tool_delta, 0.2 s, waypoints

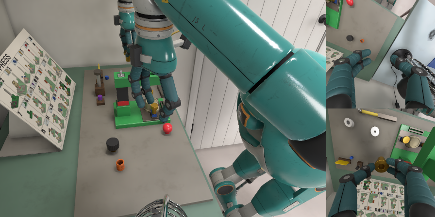R -116 377 853, -1 100 0, 49 0 -87, 24, tips 0 -20 145, 12 20 146, -12 21 147. L -4 274 364, 2 100 2, 60 1 -80, 43, tips 0 31 145, 12 -30 147, -12 -29 146. Base. Camera 599, 3 61 80, 100 -5 0

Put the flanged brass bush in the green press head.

R530570440500501513486t500516494i500487495m500486495 L501501501500500500499t500500500i500500500m500500500 B500500500
